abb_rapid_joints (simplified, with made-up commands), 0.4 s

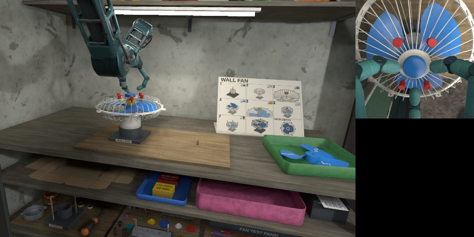R joints -47 28 93 34 -96 132, 360 384 217, 0 0 -100, 27 -96 0, 51, tips 0 -34 138, 30 17 139, -30 17 139. Torso joints 835. Base. Camera 13 -514 370, 53 81 -27, 84 -54 5
MoveAbsJ [-46.5,28.1,92.6,33.9,-96.1,132.0], v10, fine, tool0;
g_MoveTo 51.4;
Set_thumb [0.0,-33.7,138.3];
Set_index [29.6,17.1,139.0];
Set_middle [-29.6,17.1,138.9];
Set_torso [834.7];
Set_base [0.0,0.0,0.0];

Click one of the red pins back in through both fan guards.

MoveAbsJ [-46.5,29.1,93.6,34.1,-97.8,133.1], v40, fine, tool0;
g_MoveTo 52.0;
Set_thumb [0.0,-33.9,138.4];
Set_index [29.8,17.3,139.1];
Set_middle [-30.2,16.7,139.0];
